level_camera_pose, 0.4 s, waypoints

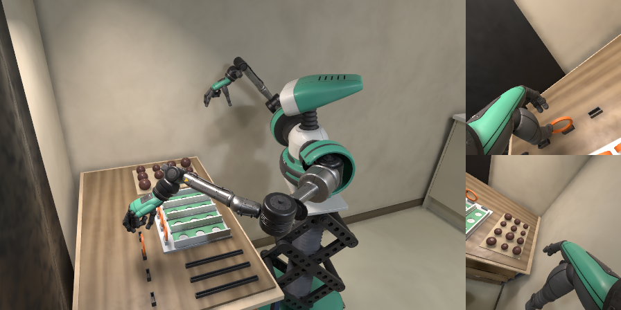R -53 490 1519, 0 100 0, -99 0 -12, 96, tips 15 -12 123, 23 106 124, 6 106 125, -10 40 67, -21 39 60. L -274 687 810, -10 99 -4, 93 11 36, 30, tips 15 -24 124, 24 -69 125, 6 -70 125, -10 -40 66, -21 -39 60. Base. Camera 1681, 2 45 89, 100 -4 0
R487622630500600500401500488096t500500500i500500500m500500500r500500500l500500500 L431672452490599496593511536030t500500500i500500500m500500500r500500500l500500500 B500500500

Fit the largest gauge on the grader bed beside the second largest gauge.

Rl501500500 L431679453490599496592511536021t500496500i500506500m500504500
